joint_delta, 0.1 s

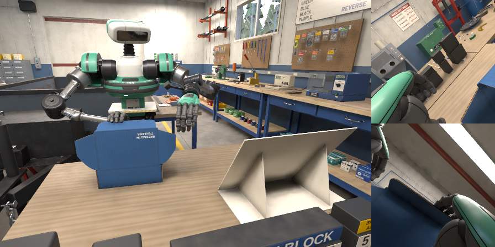R joints 56 32 -96 109 -57 -88 104, 515 -22 995, 94 0 -35, 35 -1 94, 91, tips 15 -5 124, 21 100 125, 5 101 125, -12 101 121, -27 94 107. L joints 56 50 -46 98 52 -50 21, 629 196 1032, 31 -15 -94, -89 30 -34, 49, tips 15 -15 125, 21 -79 126, 4 -79 126, -13 -81 121, -27 -82 110. Torso joints 293. Base. Camera 1297 75 1252, -94 19 -29, 20 98 0

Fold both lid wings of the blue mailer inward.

R500509503519580519485490t500500500i500489502m500492501r501491501l499506497 L500500500500500500500501t500500500i500500500m499500500r500500500l500500500 B500500500
